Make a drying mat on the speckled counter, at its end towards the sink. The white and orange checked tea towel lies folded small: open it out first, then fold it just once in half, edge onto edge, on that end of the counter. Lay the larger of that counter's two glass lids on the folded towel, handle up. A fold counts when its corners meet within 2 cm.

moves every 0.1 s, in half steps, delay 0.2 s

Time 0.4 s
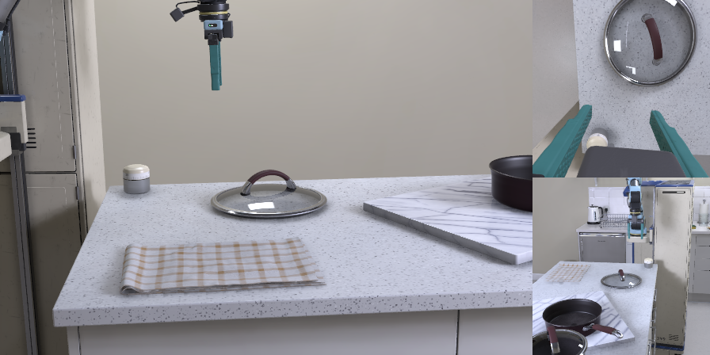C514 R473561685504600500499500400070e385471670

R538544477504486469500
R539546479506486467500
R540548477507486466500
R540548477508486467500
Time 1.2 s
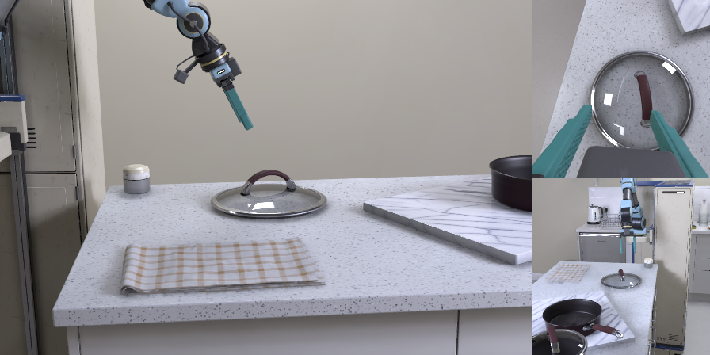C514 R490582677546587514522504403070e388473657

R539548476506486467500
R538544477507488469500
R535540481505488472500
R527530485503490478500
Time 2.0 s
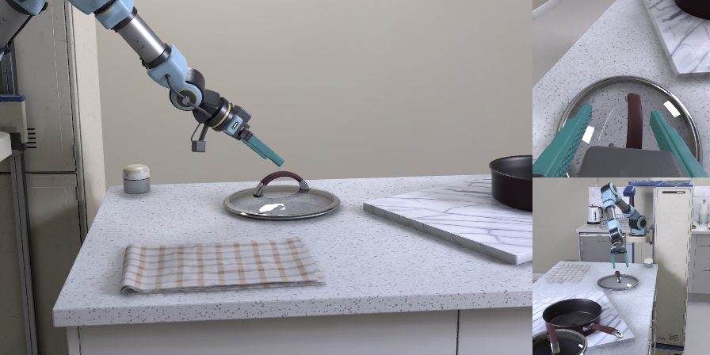C514 R503598670570565529538500407070e399493625

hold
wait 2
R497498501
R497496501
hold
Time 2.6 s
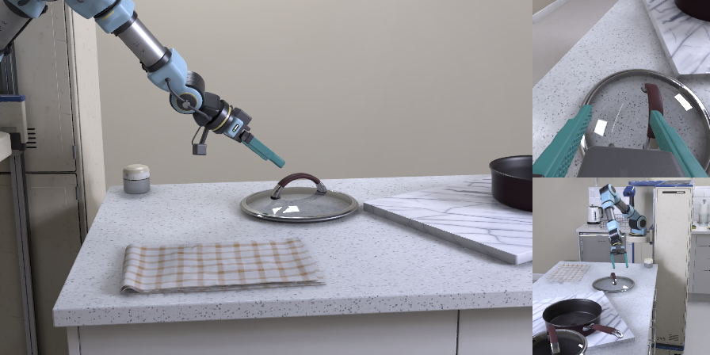C514 R503598670570565529538500408070e399494624

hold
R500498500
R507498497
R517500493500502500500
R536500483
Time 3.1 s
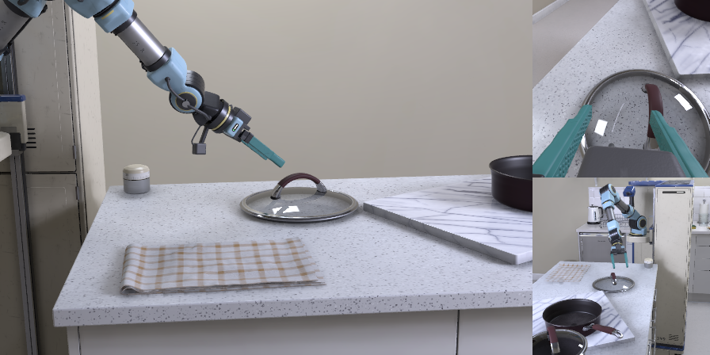C514 R503598670570565529538500408070e399494624

R552502478
R560502473500502500500
R556500476
R541500482
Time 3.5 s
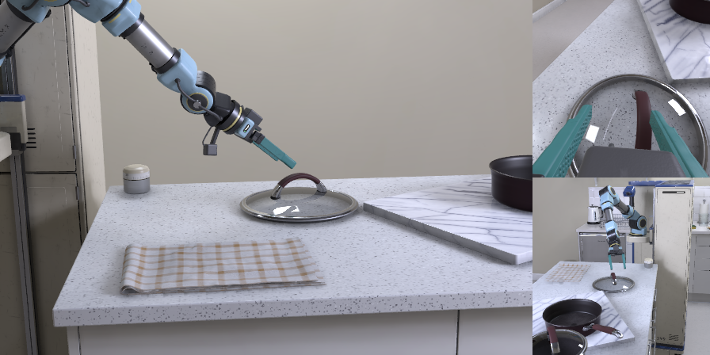C514 R512598666571565529537500407070e404499624

R525500488
R511498495498502499500
hold
R498498499
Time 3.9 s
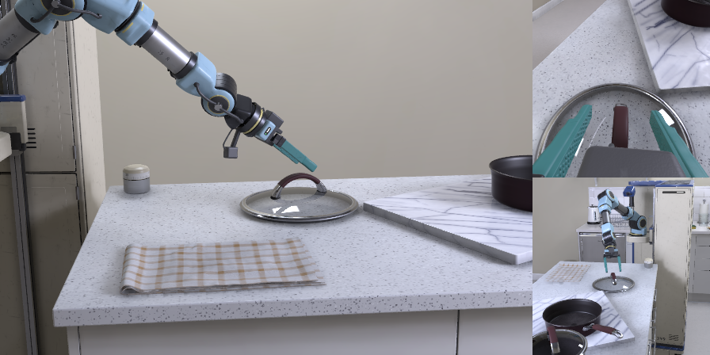C514 R520599662571565528537500407070e407503624

hold
hold
hold
R499508502
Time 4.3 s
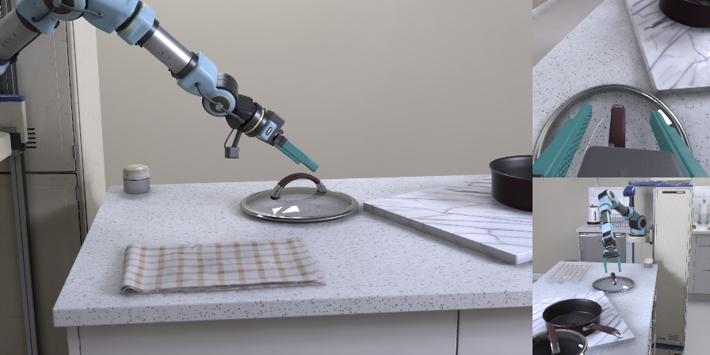C514 R521599662571565527536500407070e407503624

R499522502
R501534503
R502540504501498498500
R501536503
R500528500
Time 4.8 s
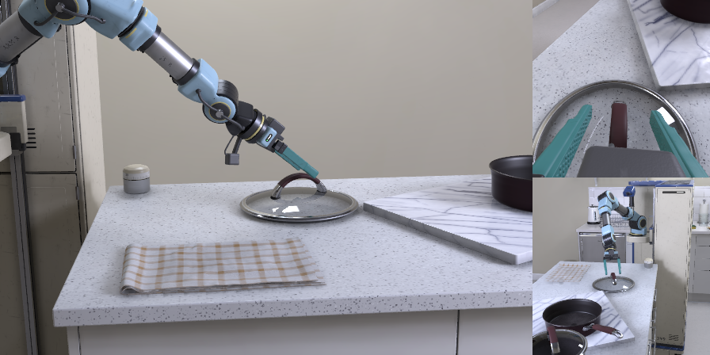C514 R521604662571565527536500407070e409508623

R499512502
hold
hold
hold
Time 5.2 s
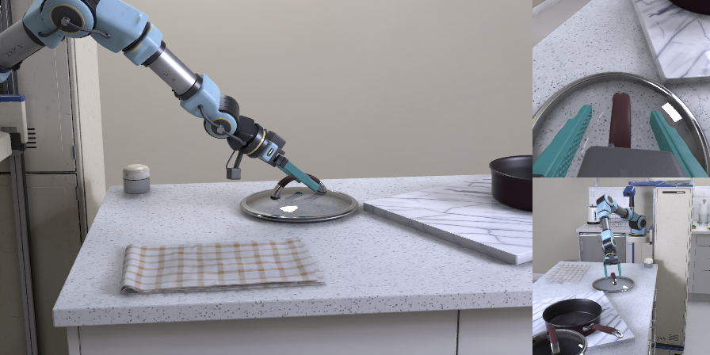C514 R521610663571564528537500407070e411511622

R500498500500500500460
R500498500500500500460
R499498502500500500460
R497498501500500500460
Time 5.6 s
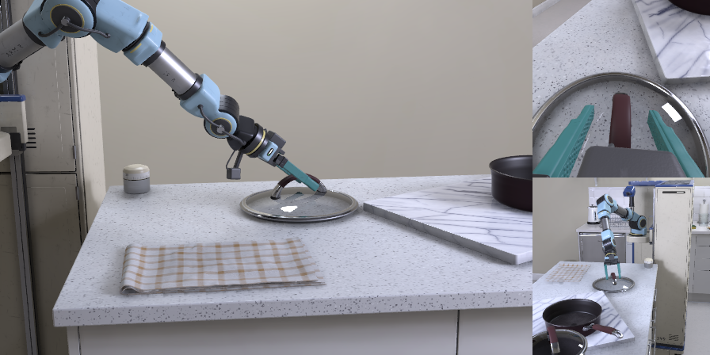C514 R521610663571564528537500407056e411511622

R498498499500500500460
R498498499500500500462
hold
hold
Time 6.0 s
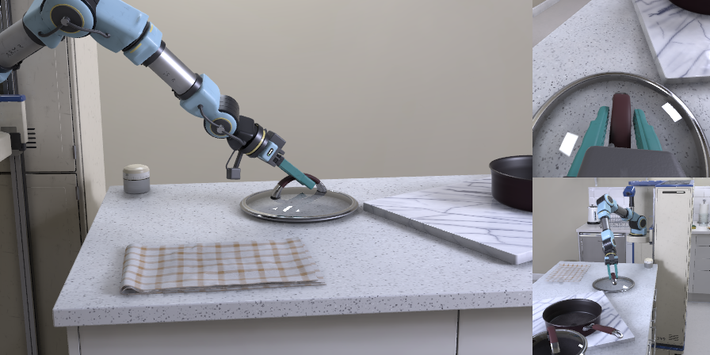C514 R521610663571564528537500407020e411511622

R500498500
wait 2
R500484500
R500468500
R504434505
R511416515
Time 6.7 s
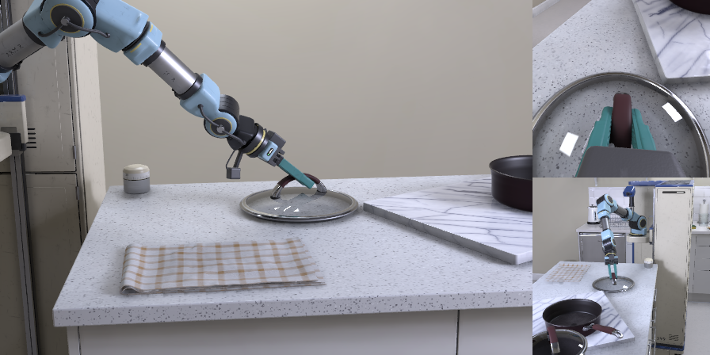C514 R521608663571565528537500407020e410509622

R536430540500504500500
R562464562500510500500
R574484576501512498500
R577490575499510497500
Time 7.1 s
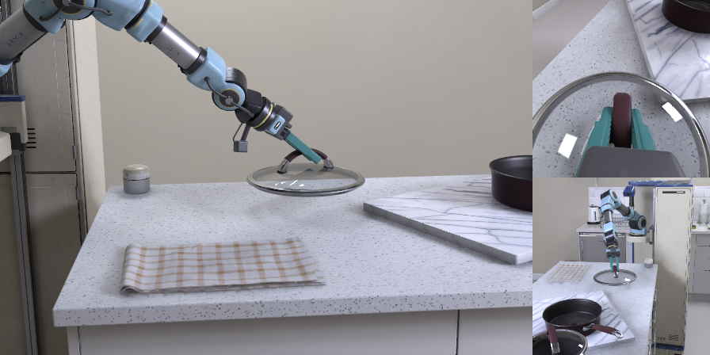C514 R531596673572565525532501405020e412503635

R577492575498510499500
R575492579500510500500
R576488577501510498500
R575490574499510497500
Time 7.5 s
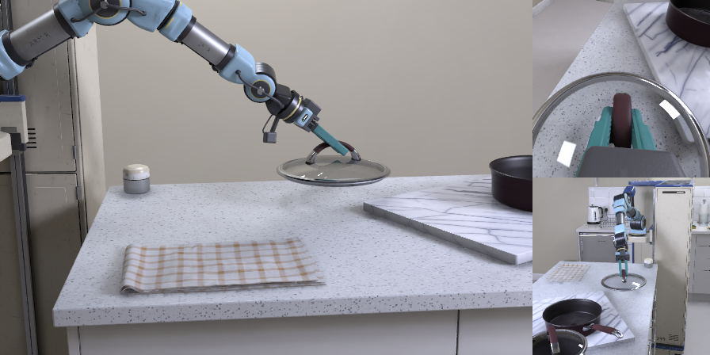C514 R548596689573565519525500403020e422510660

R574492573499510497500
R567496568501510498500
R548514550
R527536528499502497500
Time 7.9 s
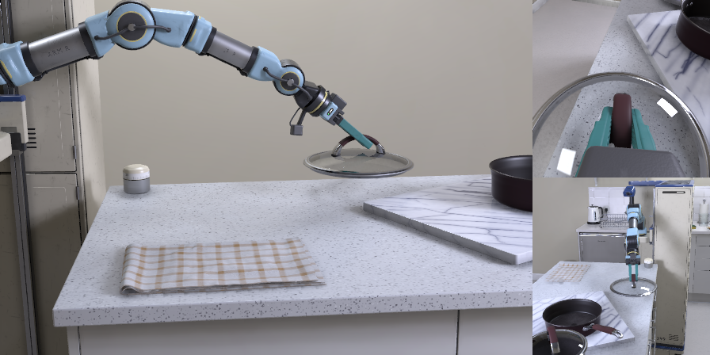C514 R562597703574566514518501402020e429529681

R511546508
R503542499
R498528496
R498516496
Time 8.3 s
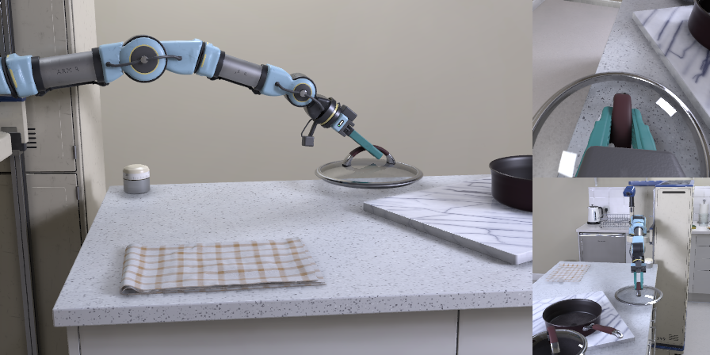C514 R566607707575565513517500401020e432544685

R497504498
hold
R496494499
hold
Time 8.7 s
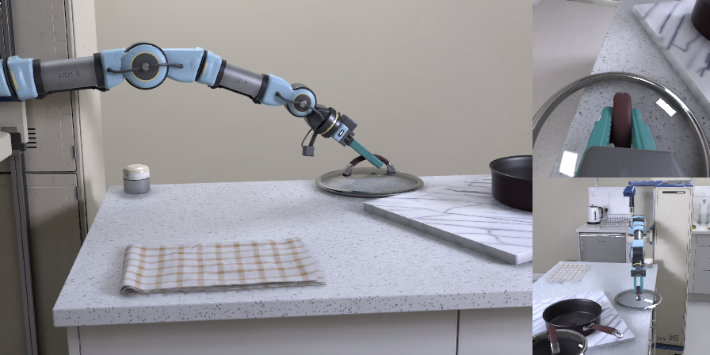C514 R566610707575564513517500401020e432545685

R498498499500500500530
hold
hold
R496504499
hold
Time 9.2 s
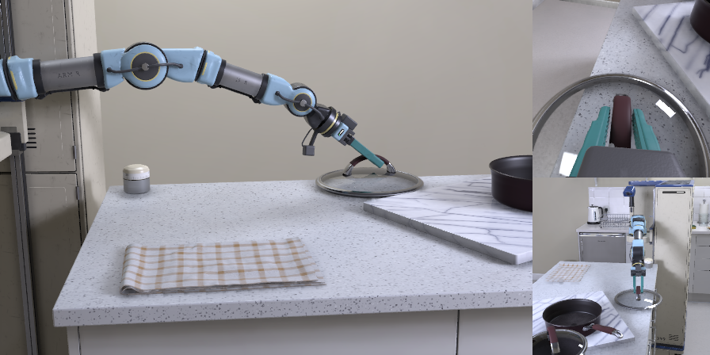C514 R567609707576564513517500401035e432545685

hold
hold
hold
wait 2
R498498496
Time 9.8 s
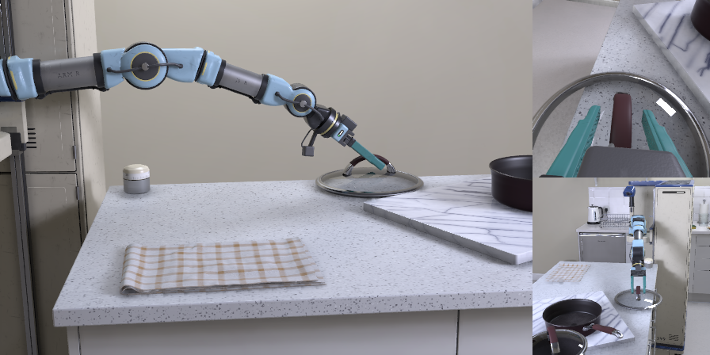C514 R566610707575564513517500401050e432545685

hold
hold
hold
R491486499500500500530
R481472496
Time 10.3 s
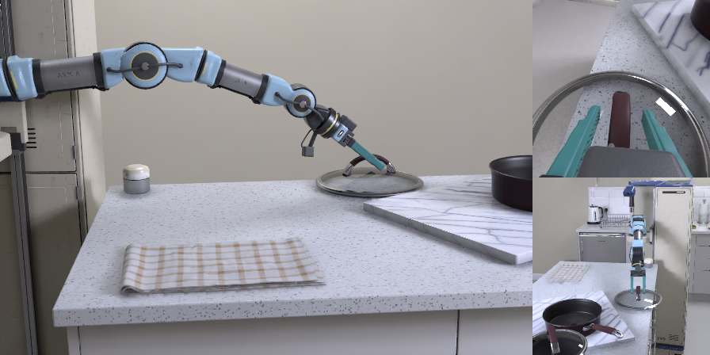C514 R566610706575564513517500401050e432545684

R465450488
R451442473501500503500
R443456446497496508500
R439484423494492515500
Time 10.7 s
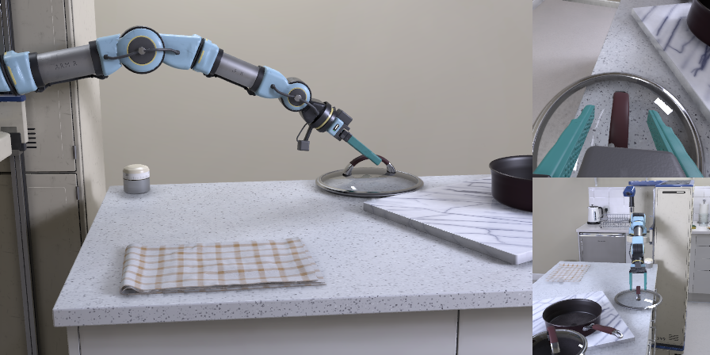C514 R561603704576564513517500401073e428527682

R438498411493492517500
R440500407493492517500
R441504406493492517500
R440504407495492518500
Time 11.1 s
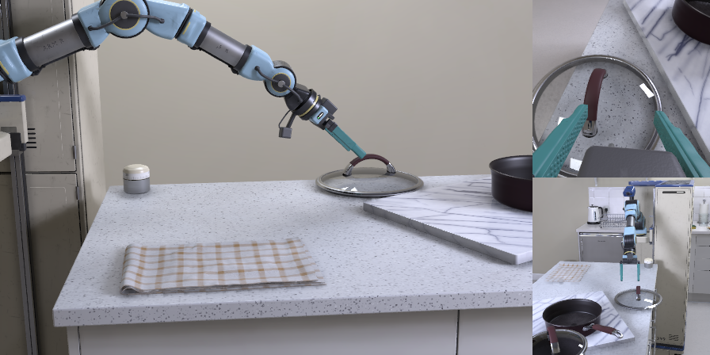C514 R548599688568572513522498402080e424512667

R440504407495492518500
R443502407493492517500
R442504408493490517500
R440502407493490517500
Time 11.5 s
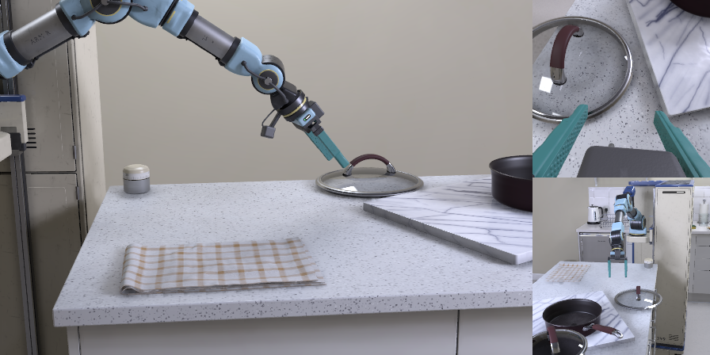C514 R535600667558581514528496404080e419505652

R441504406493492517500
R442504408494492515500
R442504408494492515500
R440504407493492517500
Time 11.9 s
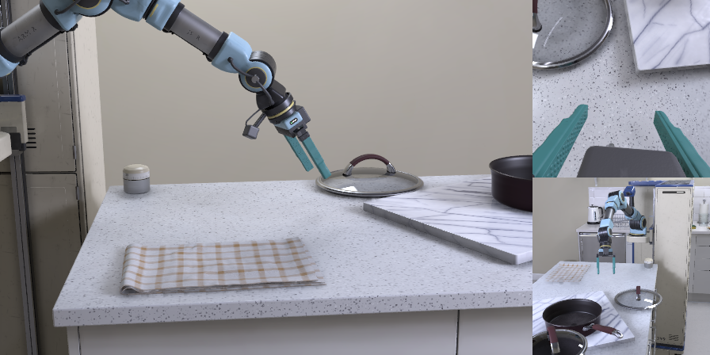C514 R522601647546588513535495406080e413502639

R442504408493492517500
R440504407493492517500
R440504407493492517500
R442502408494492515500
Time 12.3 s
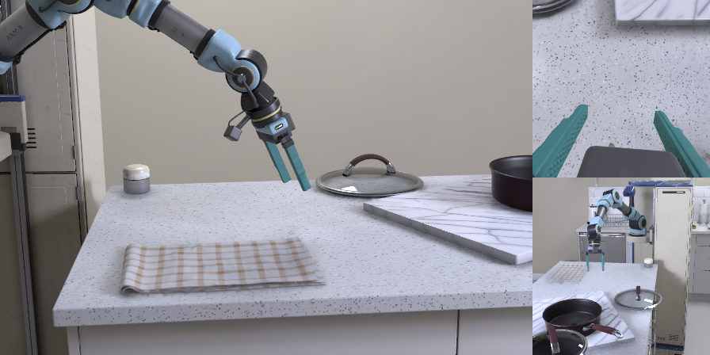C514 R510603627534593511541495409080e408501630

R442502408494492515500
R440504407493492517500
R440504407493492517500
R442504408491492516500
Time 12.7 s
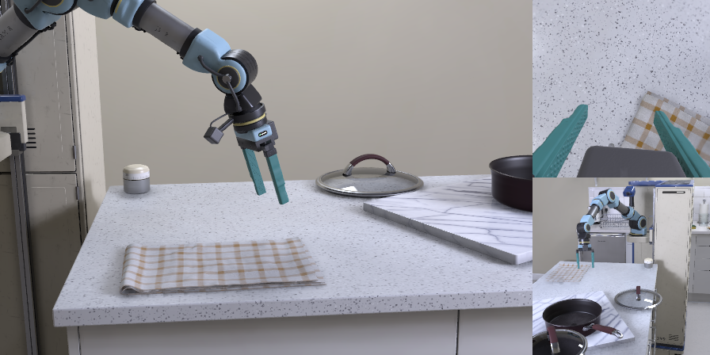C514 R497604607522597508547496412080e404502621

R442506408491492516500
R443510410494492515500
R446516416494494515500
R452522425493494514500
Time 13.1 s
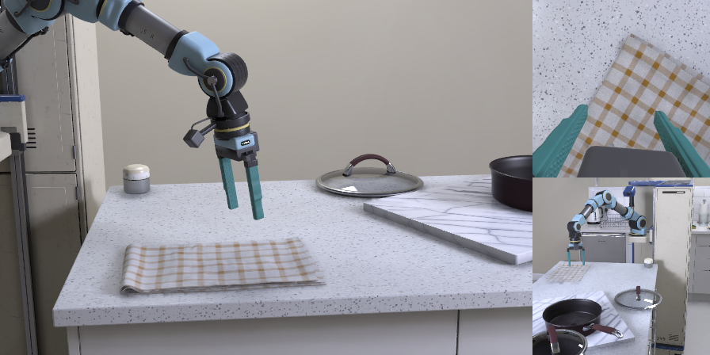C514 R484605586510599504553498415080e402505614

R466520447495494511500
R478514468
R489504488
R495500497499500502500
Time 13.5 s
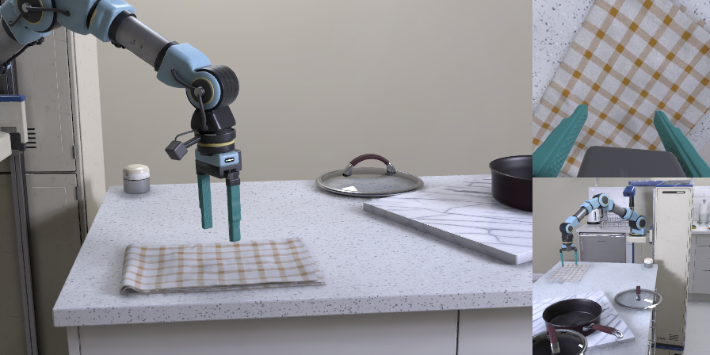C514 R475610572501600501557500418080e402510610

hold
hold
hold
hold
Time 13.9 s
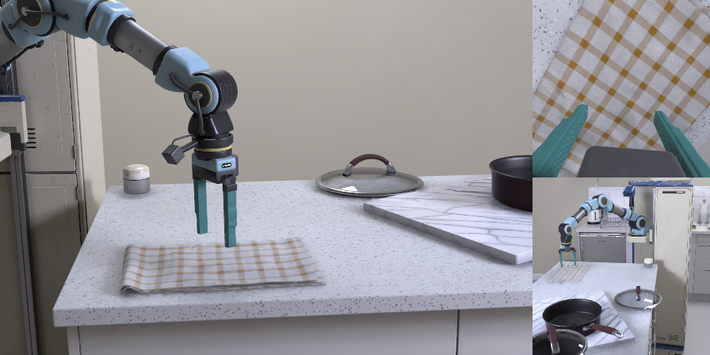C514 R475610571500600500557500418080e402510610

R501498503
hold
R501498503
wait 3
R497506501
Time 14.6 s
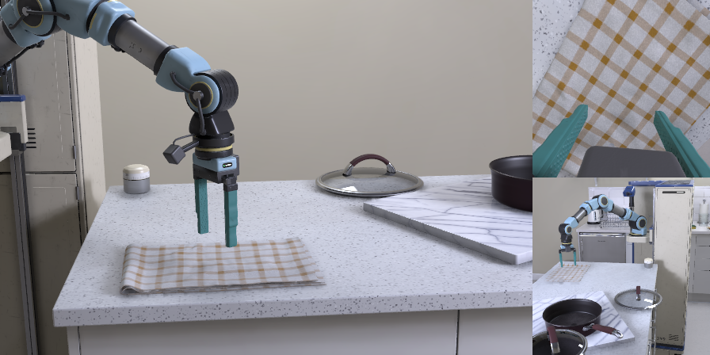C514 R475610572500600500557500418080e402510610

R496514499
R494526498
R493534500
R494532501
R498522499
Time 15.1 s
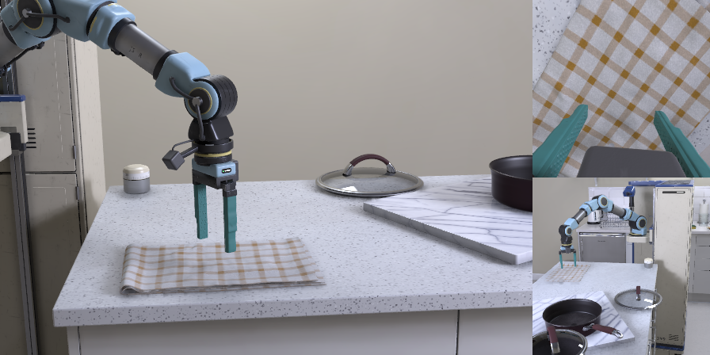C514 R474615571500600500557500418080e403512609

R498516499
R497514501
hold
R500500500
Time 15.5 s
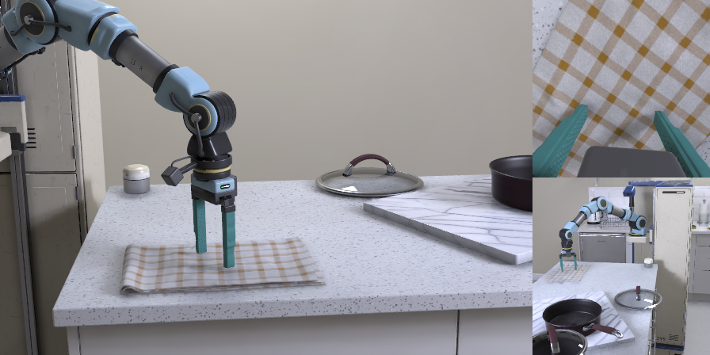C514 R474620571500600500557500418080e403514608

hold
hold
R499500502
R499502502
hold
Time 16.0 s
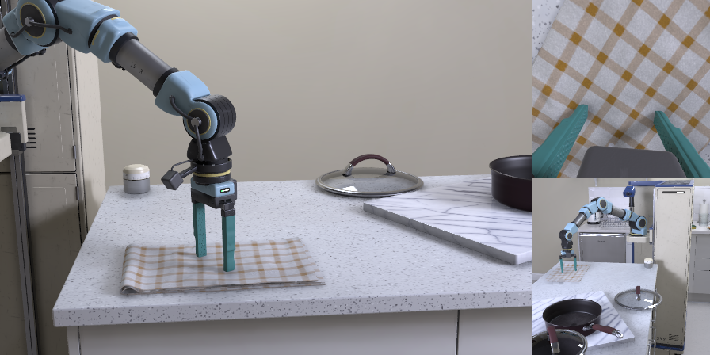C514 R474621571500600500557500418080e404514608

hold
R499502502500504500500
R498504506500510500500
R496502512500518500500
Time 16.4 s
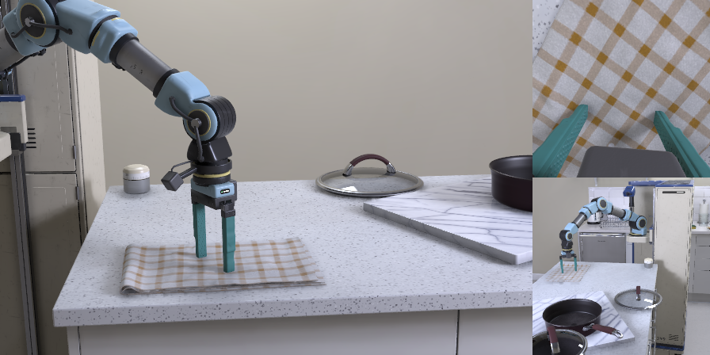C514 R474621571500600500556500417080e404515608

R494504515500526500500
R492504519500532500500
R492502519500536500500
R491502520502536501500
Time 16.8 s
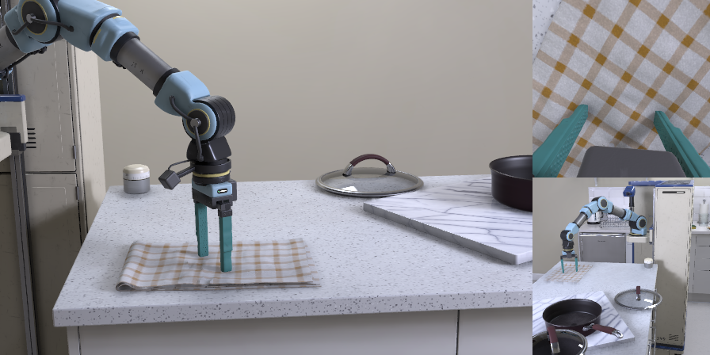C514 R473621574500600500540500409080e404512611

R492504519502536501500
R489504516500536500500
R487504515500536500500
R484502513502538501500
